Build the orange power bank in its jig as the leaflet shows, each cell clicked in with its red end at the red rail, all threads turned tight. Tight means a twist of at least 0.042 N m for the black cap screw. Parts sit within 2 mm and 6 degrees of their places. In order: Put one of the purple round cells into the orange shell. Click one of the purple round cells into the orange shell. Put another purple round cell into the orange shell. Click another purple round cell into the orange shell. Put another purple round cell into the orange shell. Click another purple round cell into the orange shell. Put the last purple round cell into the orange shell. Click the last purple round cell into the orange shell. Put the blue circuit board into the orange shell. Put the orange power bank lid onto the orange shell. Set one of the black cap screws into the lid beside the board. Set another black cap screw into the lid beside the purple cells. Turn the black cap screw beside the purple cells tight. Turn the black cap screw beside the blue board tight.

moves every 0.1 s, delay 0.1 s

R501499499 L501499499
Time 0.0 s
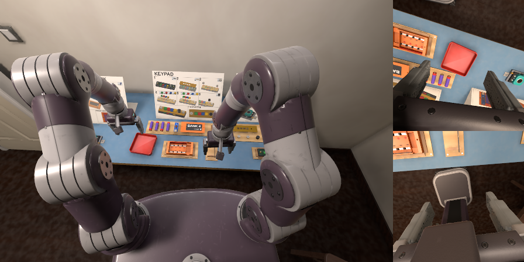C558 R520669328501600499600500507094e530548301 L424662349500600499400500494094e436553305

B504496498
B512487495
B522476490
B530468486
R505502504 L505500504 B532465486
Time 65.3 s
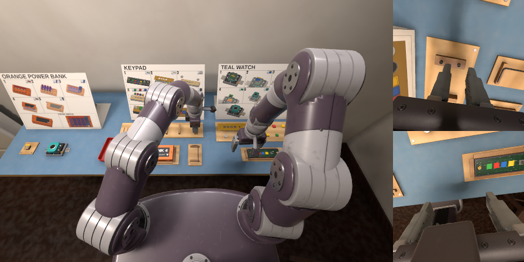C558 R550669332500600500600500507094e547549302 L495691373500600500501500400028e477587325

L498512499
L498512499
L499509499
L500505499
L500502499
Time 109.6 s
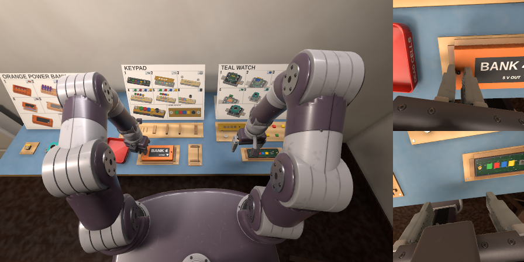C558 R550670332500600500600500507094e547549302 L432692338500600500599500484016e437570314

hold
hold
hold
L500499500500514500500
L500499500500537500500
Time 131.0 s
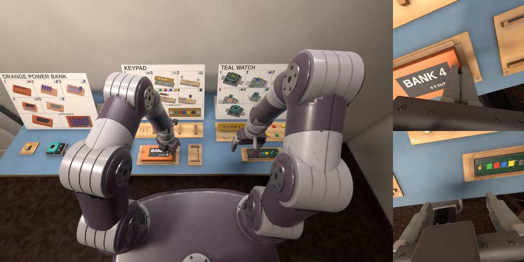C558 R550670332500600500600500507094e547549302 L466692339501600500586499450006e461570314

L500500499501552501500
L500499499501556500500
L500499499500556500500
L500499499500557500500
L500499499500557500500
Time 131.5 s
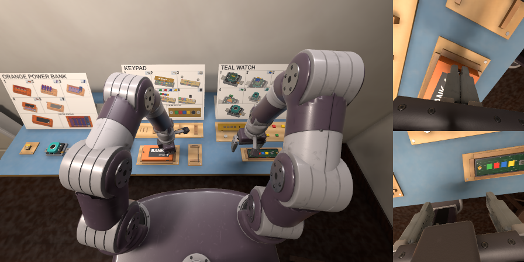C558 R550670332500600500600500507094e547549302 L466692339500600500515500401006e461570314

L500499499500557500500
L500499499500557501500
L499499499500557501500
L499499498500557500500
L500499498500557500500
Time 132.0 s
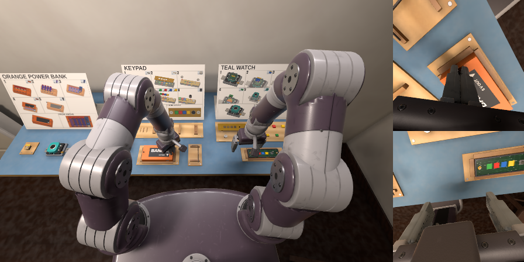C558 R550670332500600500600500507094e547549302 L466692339500600500419500441006e461571314

L500499498500557501500
L499499498500557501500
L499499498500557500500
L499499498500557500500
L499499498500557501500
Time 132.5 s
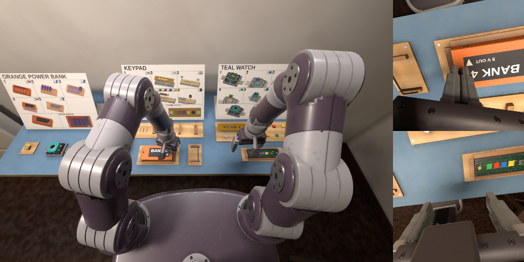C558 R550670332500600500600500507094e547549302 L467692339501600500410500543006e461571314

L499499498500557501500
L499499499500557501500
L499499499500557501500
L499499499501557500500
L499499499501557500500
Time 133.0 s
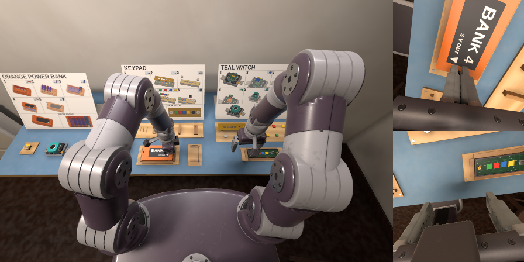C558 R550670332500600500600500507094e547549302 L467692339500600500496500600006e461571314

L499499499501557501500
L499499499500557501500
L499499499500557500500
L499499499501557500500
L499499500501544500500
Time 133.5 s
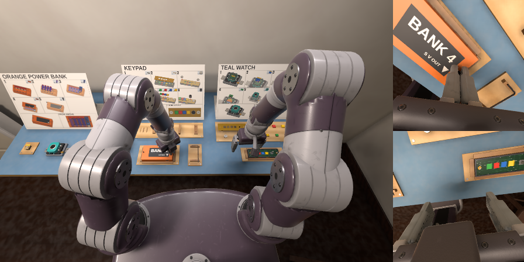C558 R550670332500600500600500507094e547549302 L467692339500600499587500550006e461571314

L499499499500521500500
hold
hold
L500499499500500500510
hold
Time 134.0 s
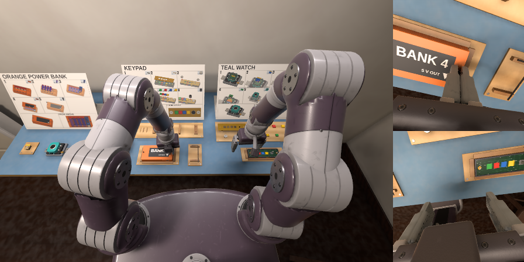C558 R550670332500600500600500507094e547549302 L466692339501600500599499512006e461571314

hold
hold
L499499500500496500500
L499499500500476500500
L500500499500455500500
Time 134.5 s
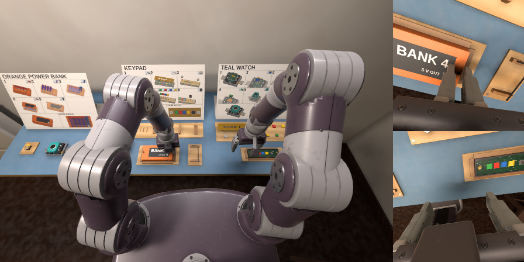C558 R550670332500600500600500507094e547549302 L466692339501600500598500519016e461571314

L500500499500445500500
L500499499500443500500
L500499499500443500500
L500499499500443500500
L499499499500443499500
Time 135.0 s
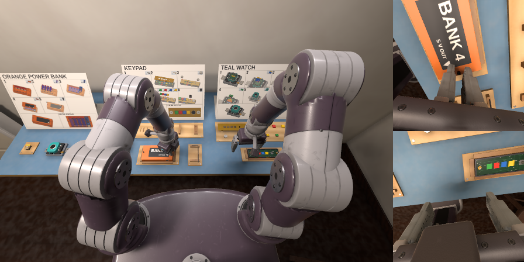C558 R550670332500600500600500507094e547549302 L467692339500600500533500594016e461571314

L499499499500443499500
L500499499499443500500
L500500499499443500500
L500500500500443499500
L500499500500443499500
